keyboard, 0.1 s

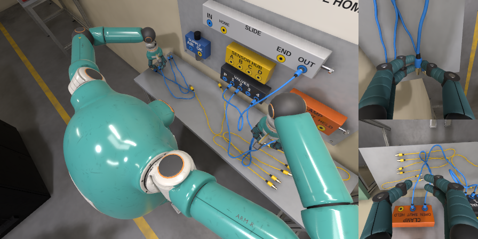R 213 621 250, 10 99 8, -69 1 73, 24, tips 0 -21 145, 12 20 146, -12 20 146. L -231 821 839, -1 100 9, -91 3 -42, 9, tips 0 13 144, 12 -14 146, -12 -13 146. Base. Camera 1675, -11 86 49, 99 13 0

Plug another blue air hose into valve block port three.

L> d13 r6 s8 e4 x9
